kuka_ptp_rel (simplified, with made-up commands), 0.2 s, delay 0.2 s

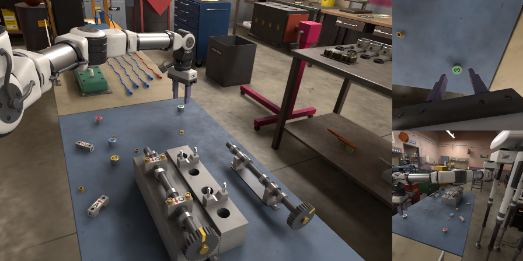R joints -51 89 97 45 85 85 -7, 846 328 59, -1 0 -100, -22 98 0, 50. Torso joints 629. Base. Camera 272 -499 530, 53 67 -52, 80 -59 6

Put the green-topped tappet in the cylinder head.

PTP_REL {A1 0.09, A2 -0.66, A3 0.28, A4 -0.04, A5 0.27, A6 -0.65, A7 -0.08}
